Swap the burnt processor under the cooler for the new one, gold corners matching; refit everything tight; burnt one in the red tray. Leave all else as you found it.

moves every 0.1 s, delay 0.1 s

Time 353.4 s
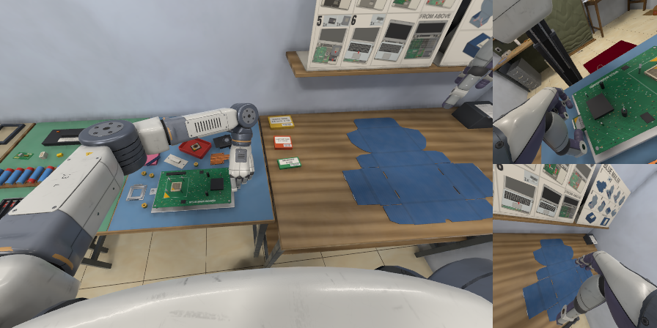C554 R606549333500600500572500569096t515488623i521606624m504606625r487607622l472604602e640539263 L491632331486599499493500600028t517483607i517423607m506456574r490460566l479461559e433572314 E495554

L500514500
L499513500
L499511500
L499509500499500500500
L499506500
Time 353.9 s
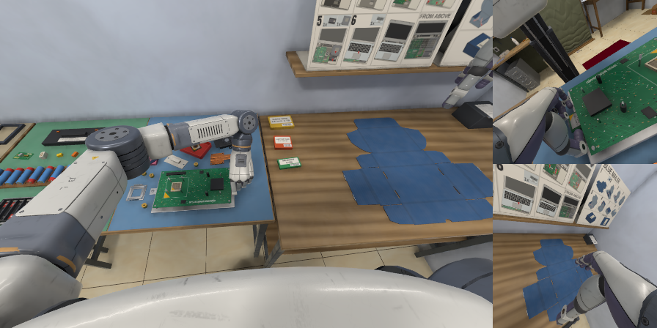C554 R606549333500600500572500569096t515488623i521606624m504606625r487607622l472604602e640539263 L490638331486599499493500600028t517483607i517423607m506456574r490460566l479461559e434575313 E495554

hold
hold
Lt500495500i500505500
hold
Lt500495500i500505500
Lt501497500i501505500
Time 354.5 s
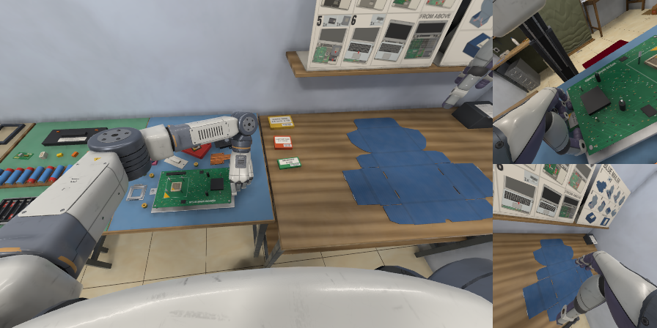C554 R606549333500600500572500569096t515488623i521606624m504606625r487607622l472604602e640539263 L490640331486599498493501600025t516481607i516426607m506456574r490460566l479461559e434576313 E495554

Li501505500
L500501500t501500500i500502500
Lt500501499i500501499m500500499r500500499l500500499
Lm500500497r500500497l500500498
L501501500t500498500i500503500l500500497
L504499500m500500497r500500497
